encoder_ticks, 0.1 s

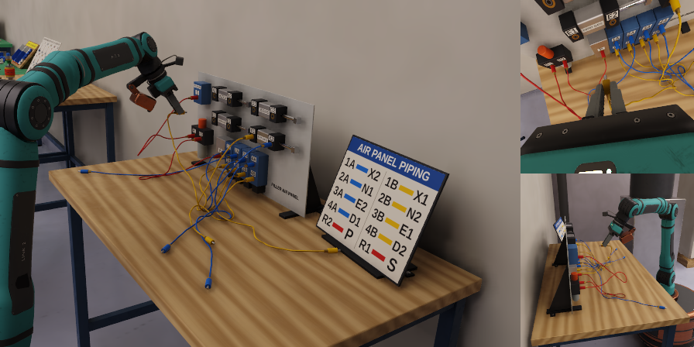R joints -53 8 79 -24 71 -131, 589 545 263, 54 6 -84, 11 -99 0, 13. Base. Camera 193 -1059 617, 38 87 -32, 92 -38 5
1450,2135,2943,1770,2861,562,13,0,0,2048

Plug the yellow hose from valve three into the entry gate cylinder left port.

1463,2193,2875,1790,2842,501,0,0,0,2048
